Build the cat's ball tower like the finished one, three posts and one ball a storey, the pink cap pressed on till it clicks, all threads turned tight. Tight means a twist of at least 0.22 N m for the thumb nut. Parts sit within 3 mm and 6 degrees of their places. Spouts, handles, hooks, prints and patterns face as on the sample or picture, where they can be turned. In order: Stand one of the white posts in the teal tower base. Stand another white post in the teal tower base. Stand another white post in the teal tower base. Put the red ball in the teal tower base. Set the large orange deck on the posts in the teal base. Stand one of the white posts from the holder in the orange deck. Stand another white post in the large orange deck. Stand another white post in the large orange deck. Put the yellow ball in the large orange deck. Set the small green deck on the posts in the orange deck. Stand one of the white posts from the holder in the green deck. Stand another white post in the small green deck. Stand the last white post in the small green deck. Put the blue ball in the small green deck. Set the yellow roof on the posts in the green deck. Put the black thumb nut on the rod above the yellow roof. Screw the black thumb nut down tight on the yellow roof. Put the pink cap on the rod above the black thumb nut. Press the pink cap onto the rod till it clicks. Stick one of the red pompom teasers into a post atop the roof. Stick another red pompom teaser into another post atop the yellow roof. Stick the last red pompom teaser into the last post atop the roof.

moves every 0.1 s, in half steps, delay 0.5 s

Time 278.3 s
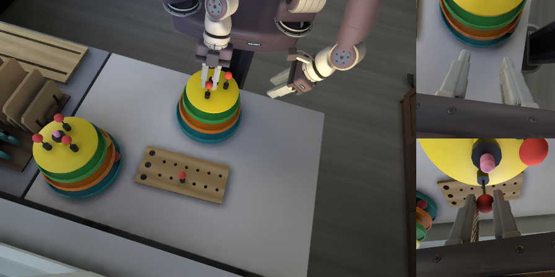C565 R508659366495594465599500485022e493552426 L556661368449585515528500596040e582555398

R498502501
R499490503
R501486502
hold
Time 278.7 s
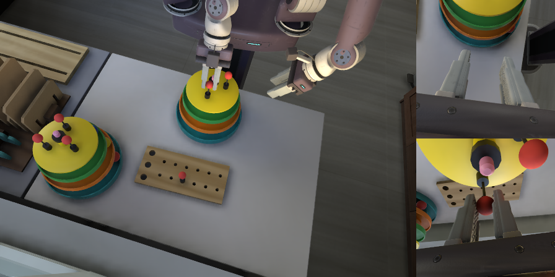C565 R508660366495594465599499485022e493552425 L556661368449585515528500596040e582555398

hold
hold
hold
R498500501
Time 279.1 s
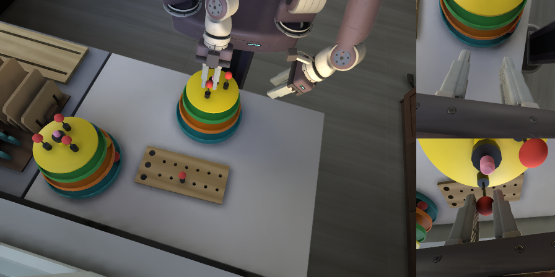C565 R508659366495594466599500485022e493552426 L556661368449585515528500596040e582555399

R498502501
R499506503
R499508503
R499508503
R498508501
